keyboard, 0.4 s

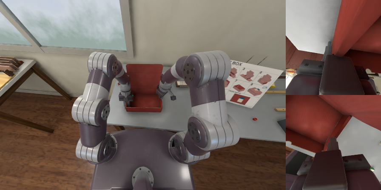R 134 621 391, 0 100 9, 75 -6 66, 0. L -120 690 343, -1 92 -39, 100 0 -3, 14. Base. Head 0 57. Camera 714, 0 84 55, 100 0 0

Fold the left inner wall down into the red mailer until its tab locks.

R> f1 w1 L> r10 w5 i5 x2
